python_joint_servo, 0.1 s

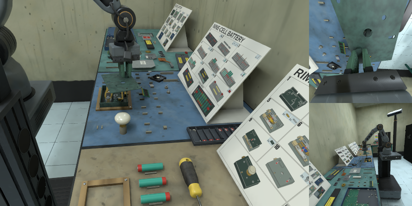R joints 81 17 119 0 44 84, 120 -382 927, 0 0 -100, -25 97 0, 14. Torso joints 479. Base. Camera -597 -371 1225, 85 -15 -51, -15 -99 4
arm.servo_j([1.417, 0.299, 2.071, 0.006, 0.772, 1.463])
arm.gripper.move(0.014)
torso.move(0.479)
base.move(0.000, 0.000, 0.000)

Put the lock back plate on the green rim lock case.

arm.servo_j([1.344, 0.418, 2.022, 0.007, 0.700, 1.710])
arm.gripper.move(0.000)
